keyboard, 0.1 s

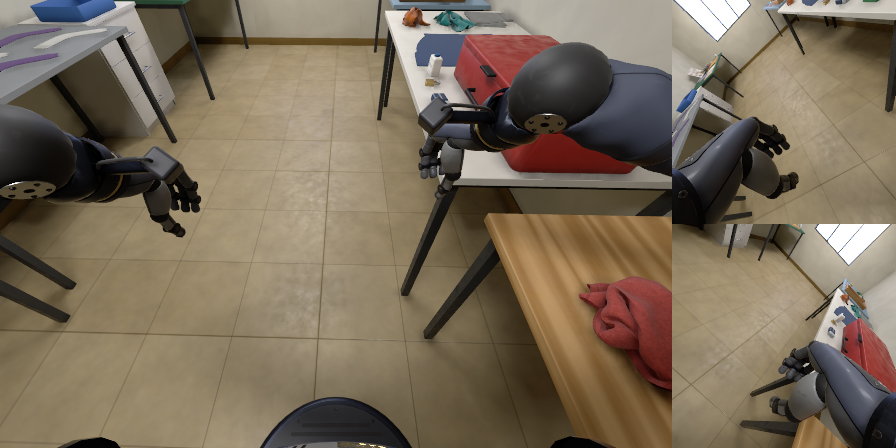R 167 306 351, 0 100 0, -16 0 99, 36, tips 15 22 124, 21 72 125, 4 72 125, -13 73 122, -27 75 109. L -243 326 288, 0 100 -1, -2 -1 -100, 36, tips 15 -22 125, 21 -72 125, 4 -72 125, -13 -73 122, -28 -75 110. Base. Head 0 50. Camera 497, 0 77 64, 100 0 0

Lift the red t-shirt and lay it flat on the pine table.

B 0 0 -0.3
